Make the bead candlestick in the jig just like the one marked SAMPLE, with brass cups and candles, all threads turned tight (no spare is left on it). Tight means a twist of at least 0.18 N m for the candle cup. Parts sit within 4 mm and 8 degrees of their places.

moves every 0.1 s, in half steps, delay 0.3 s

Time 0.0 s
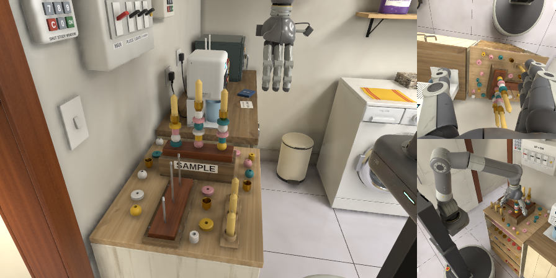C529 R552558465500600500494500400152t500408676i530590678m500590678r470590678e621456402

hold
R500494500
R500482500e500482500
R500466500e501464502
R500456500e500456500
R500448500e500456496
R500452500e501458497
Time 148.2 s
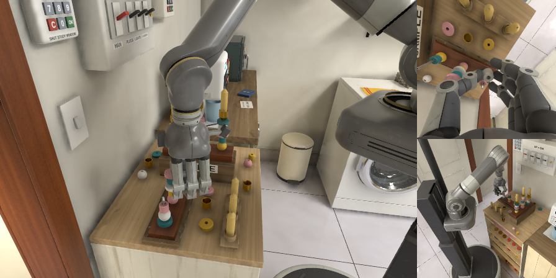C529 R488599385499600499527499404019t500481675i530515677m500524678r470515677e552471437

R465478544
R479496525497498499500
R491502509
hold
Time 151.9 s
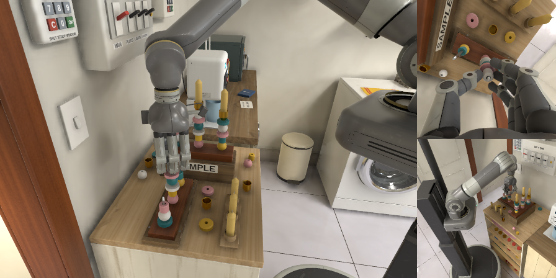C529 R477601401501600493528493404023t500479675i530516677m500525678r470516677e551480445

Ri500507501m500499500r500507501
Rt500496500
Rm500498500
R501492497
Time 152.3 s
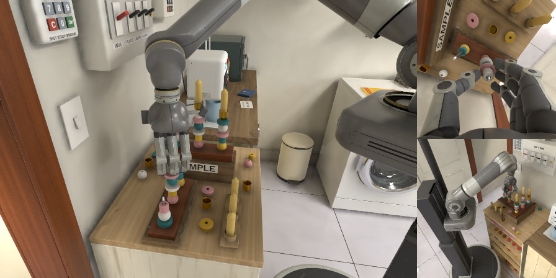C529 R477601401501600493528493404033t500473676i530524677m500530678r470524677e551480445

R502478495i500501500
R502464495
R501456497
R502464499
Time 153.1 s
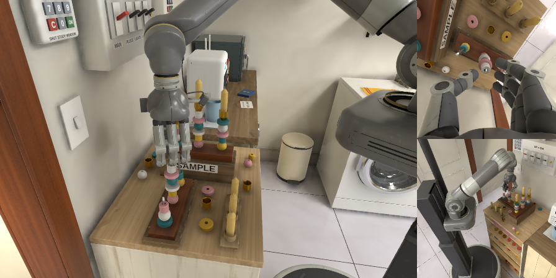C529 R477592400501600493528493404034t500470676i530527678m500528678r470527678e554475443

Rt500493501i500497501m500497501r500497501
Rt500491501i500494498m500494498r500494498
Ri500494498m500494498r500494498
Rt500491501i500494498m500494498r500494498
Rt500491501i500494498m500494498r500494498
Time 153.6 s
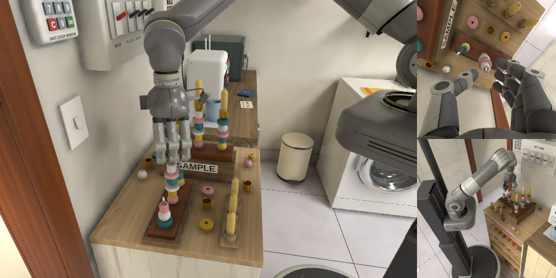C529 R477591400501600493528493404035t500468676i530526678m500527679r470526678e554475443

Rt500491501i500494498m500494498r500494498
Rt500491500i500494498m500494498r500494498
Rt500491500i500494498m500495499r500494498
Rt500491500i500494498m500496499r500494498
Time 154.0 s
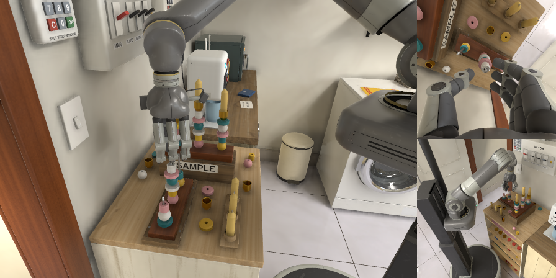C529 R477591400501600493528493404038t500458677i530519676m500519676r470518676e554475443

Rt500491500i500494498m500496499r500494498
Rt500491500i500494498m500496499r500494498
Rt500491499i500494497m500496499r500494497
R500498500t500491499i500495497m500496499r500495497
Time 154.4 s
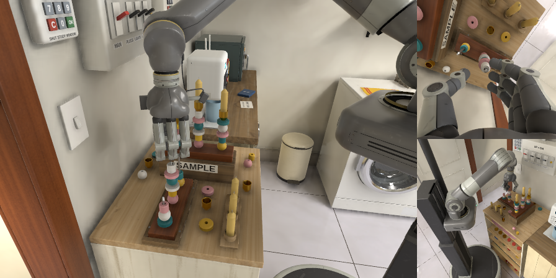C529 R477591400501600493528493404042t500449678i530512673m500513674r470512673e554475443

R502494499t500491499i500495498m500496499r500495498
R507490496500504500500t500491499i500496499m500496499r500496499
R522494486504514500500t500492499i500496499m500496499r500496499
R538502473507524501500i500496499m500496499r500496499
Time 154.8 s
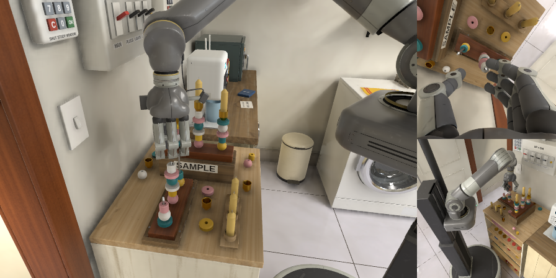C529 R477591400501600493528493404047t500439677i530506670m500509673r470505670e554474443

R552528456509532500500t500495500i500496499m500496499r500496499e499480473
R557554446510536497500i500496499m500496499r500496499
R548576445510534497500t500497500i500496498m500496499r500496498
R537588446508530498500t500497500m500497499
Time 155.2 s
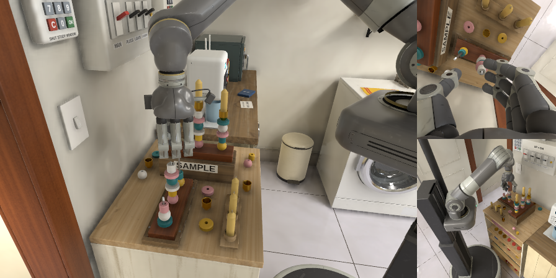C529 R485593394500600498512498401050t500431676i530500669m500504672r470500669e555470439

R533594451509526495500i500498499
R528594455510522493500
R524590460510516493500e445558452
R522582470510512493500e453558459
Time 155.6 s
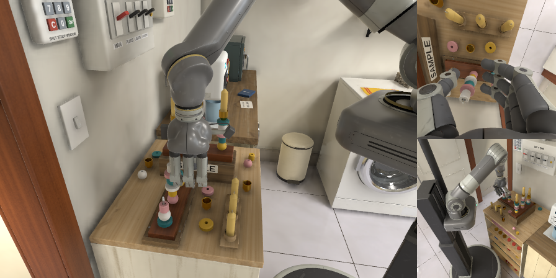C529 R493609384503600504490504401050t500428676i530497667m500500671r470496667e545475428

R516558483507508496500e469542471
R507534492
R504516498
R502506499500500500500
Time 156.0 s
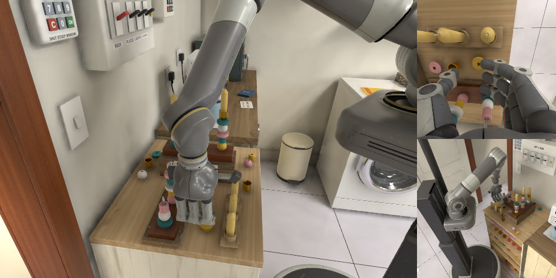C529 R499629376510599511478513403051t500427676i530496667m500500671r470496667e534487419

hold
R500500500
hold
hold
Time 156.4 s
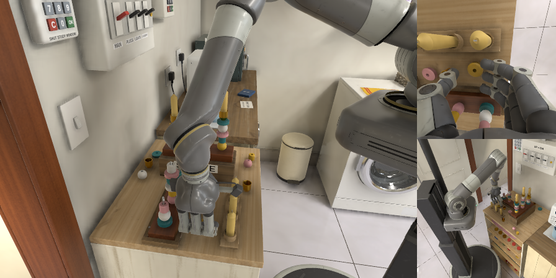C529 R499632376510599511478513403051t500427676i530496667m500500671r470496667e533489418

hold
R500506500
R500514500
R500522500
R501528502
R501526502
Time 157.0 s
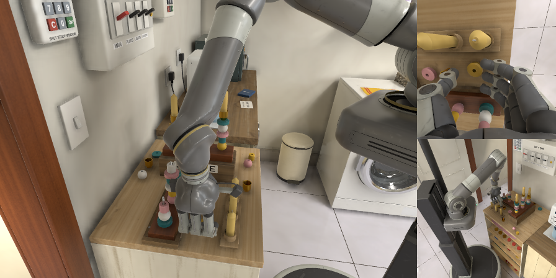C529 R499633376510599511478513403051t500427676i530496667m500500671r470496667e533490418

R500518500
R502510499
R502504499
Rm500501501
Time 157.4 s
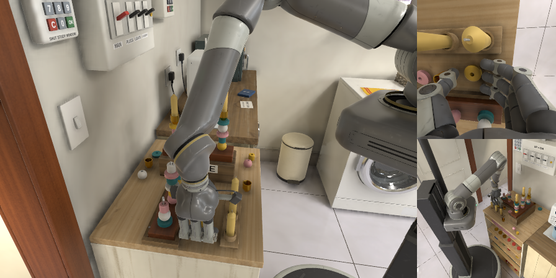C529 R499638376510599511478513403051t500427676i530496667m500500671r470496667e531494417

R501502502m500502502
Rm500503502
hold
Rt500510501
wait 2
Rt500507501
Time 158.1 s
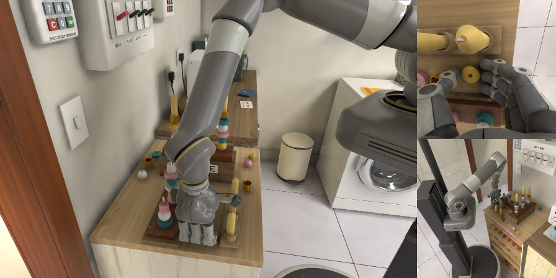C529 R499639376510599511478513403048t500428676i530496667m500499670r470496667e531494417

Rt500507500
Rt500509500
Rt500509500
Rt500509500
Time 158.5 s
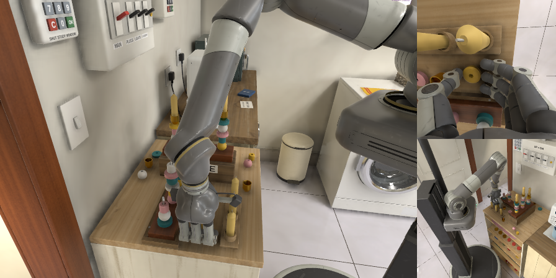C529 R499639376510599511478513403040t500436677i530496667m500499670r470496667e531494417

Rt500509500
hold
Rm500501501
Rt500507499
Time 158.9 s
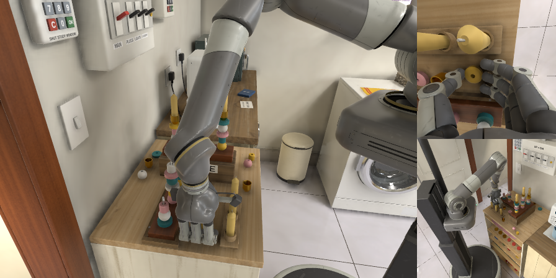C529 R499639376510599512478514403036t500441677i530496667m500500670r470496667e531494417

hold
Rt500506499
Rt500507499
R500502500
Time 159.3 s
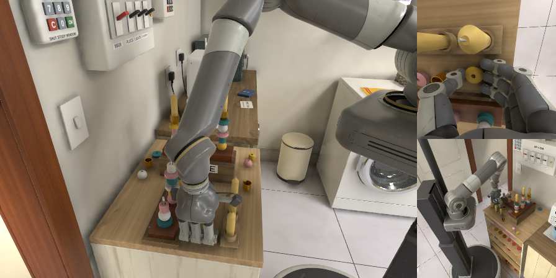C529 R499639376510599512478514403035t500443677i530496667m500501670r470496667e531494417

R500498500t500509499
R499494498t500510500
R501490497t500510500
R500484500498502501500
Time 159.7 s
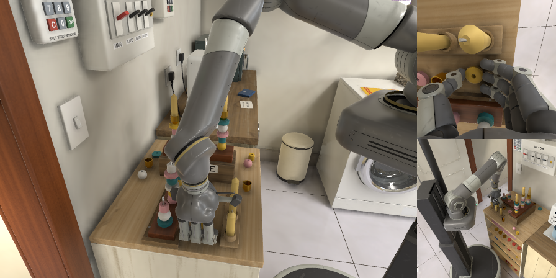C529 R499638376510599511478513403036t500444676i530496667m500503672r470496667e531493417

R496460500496504502500
R488432499496508505500
R478412501495516507500
R466408500490524507500
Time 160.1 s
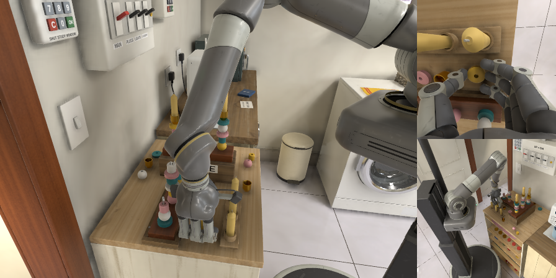C529 R498632376509599509476511404036t500448676i530496667m500507674r470496667e533490418

R453410498490530507500e533460528
R443416499494534506500e523472517
R431426498496534502500
R423436496496534497500
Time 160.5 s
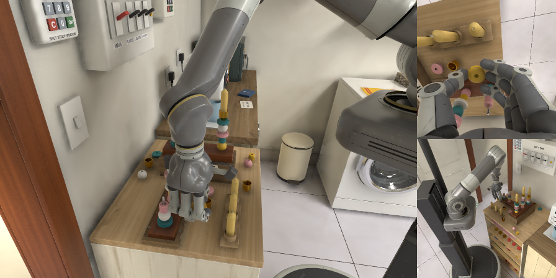C529 R491614375504600503460504409036t500448676i530496667m500507674r470496667e541478423

R423450496497530495500
R434466499499524494500
R454482500499516494500
R475494500500508496500
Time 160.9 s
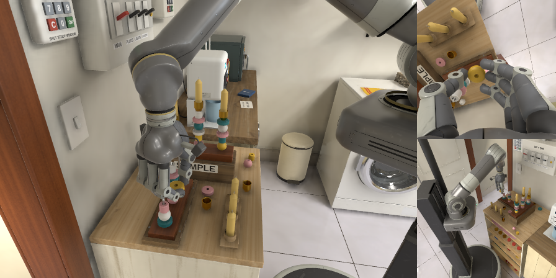C529 R475599375505600500438503422036t500448676i530496667m500507674r470496667e541477422

R489500501
R498502501500502500500
hold
hold
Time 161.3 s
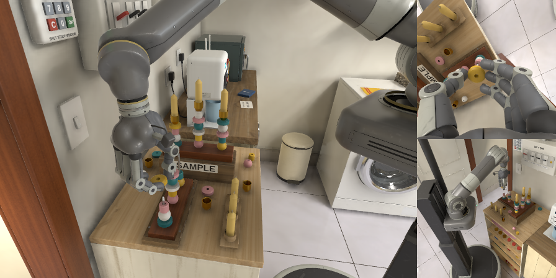C529 R468597374509600499432505427036t500448676i530496667m500507674r470496667e538481419

hold
R500500500
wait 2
R501510502501500502500
R504520503502500504500
R508530507501500506500
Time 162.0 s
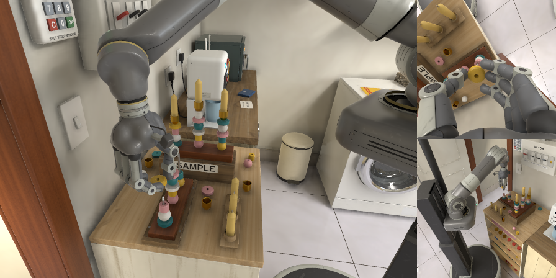C529 R468597375509600498431505427036t500448676i530496667m500507674r470496667e537481419

R510536510502500508500
R507532510502500508500
R505526504
R503522501501500502500
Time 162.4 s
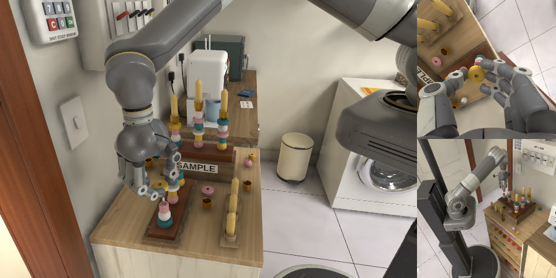C529 R469603376505600500431503428036t500448676i530496667m500507674r470496667e537482420

R501520502
R500518500
R500520500
R501520502
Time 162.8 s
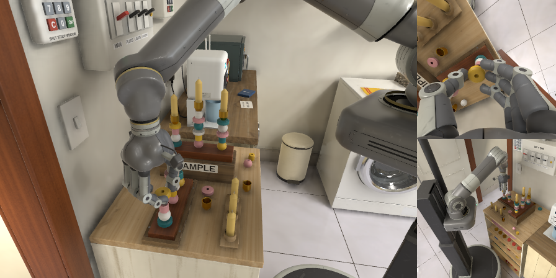C529 R470609377502600501431502427036t500448676i530496667m500507674r470496667e537483420

R501518502
R500512500e497512506
R500506500
R501504502
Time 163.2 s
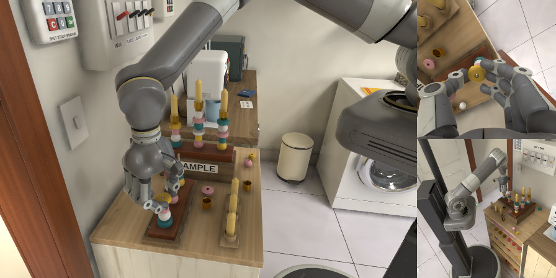C529 R470613377503600501431502428036t500448676i530496667m500507674r470496667e535486420

hold
hold
R500500500
Rt500492500m500502502
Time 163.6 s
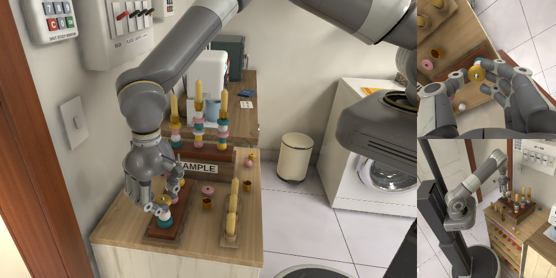C529 R470614377502600501431502428035t500448676i530496667m500507674r470496667e535487421

Rm500503502
Rt500492500m500504502
Rt500492499
Rt500492499m500500501
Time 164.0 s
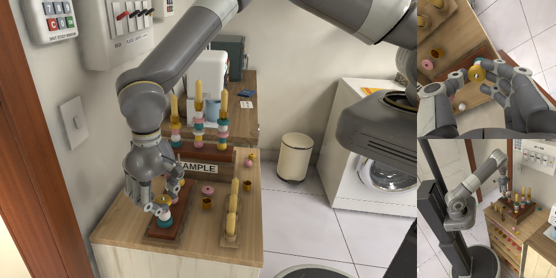C529 R470614377502600501431502428041t500444676i530496667m500508675r470496667e535487421

Rt500492499m500498500
Rm500498500
Rt500496500m500499501
Rt500497500
